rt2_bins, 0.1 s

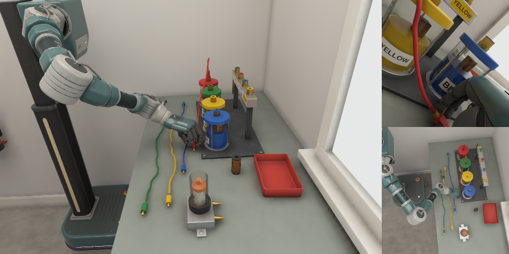R 543 -263 822, 31 -11 -94, 92 -21 33, 15, tips 15 31 125, 24 61 126, 7 61 126, -10 40 66, -21 39 60. Base. Camera 539 -1080 1356, 0 87 -49, 100 -2 -5

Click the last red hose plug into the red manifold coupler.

0 128 128 128 128 128 128 255 128 127 128 128 129 128 128 127 128 128 128 128 128 128 128 128 128 128
